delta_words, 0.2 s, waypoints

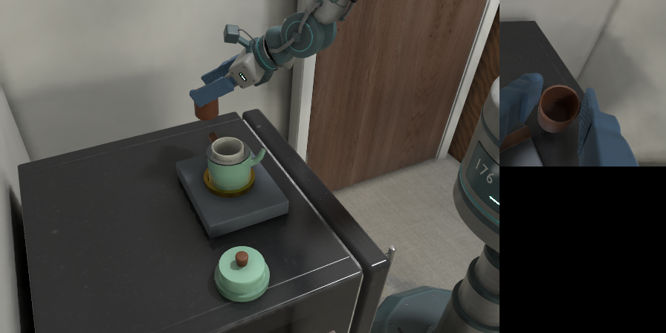R -82 470 833, -74 58 35, 36 -10 93, 48. Base. Camera 635, 0 64 77, 100 0 0

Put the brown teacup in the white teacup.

R right 19 up 29 near 47 cw 3 close 10 B499500500
